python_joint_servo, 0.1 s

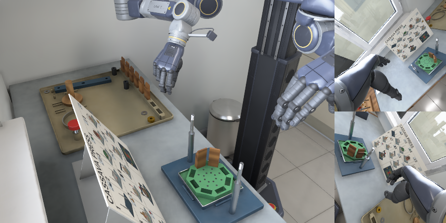R joints 41 86 -83 131 56 -86 65, 383 -81 216, 4 -7 -100, 92 38 1, 24, tips 14 27 124, 24 66 126, 7 66 125, -10 40 66, -21 39 60. L joints 72 88 -42 88 94 -102 -12, 446 373 392, 0 0 -100, -88 48 0, 96, tips 15 12 123, 21 -106 124, 4 -106 125, -13 -107 122, -28 -104 102. Torso joints 605. Base. Camera 944 539 725, -54 -61 -59, -75 67 -1
right.servo_j([0.715, 1.505, -1.446, 2.290, 0.971, -1.508, 1.130])
right.gripper.move(0.024)
right.move_thumb(0.014, 0.027, 0.124)
right.move_index(0.024, 0.066, 0.126)
right.move_middle(0.007, 0.066, 0.125)
right.move_ring(-0.010, 0.040, 0.066)
right.move_little(-0.021, 0.039, 0.060)
left.servo_j([1.262, 1.528, -0.735, 1.530, 1.644, -1.775, -0.205])
left.gripper.move(0.096)
left.move_thumb(0.015, 0.012, 0.123)
left.move_index(0.021, -0.106, 0.124)
left.move_middle(0.004, -0.106, 0.125)
left.move_ring(-0.013, -0.107, 0.122)
left.move_little(-0.028, -0.104, 0.102)
torso.move(0.605)
base.move(0.000, 0.000, 0.000)

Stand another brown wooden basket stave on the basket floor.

right.servo_j([1.027, 1.453, -1.467, 2.312, 1.000, -1.369, 0.923])
right.move_little(-0.021, 0.039, 0.059)
left.servo_j([1.262, 1.526, -0.737, 1.532, 1.642, -1.774, -0.205])
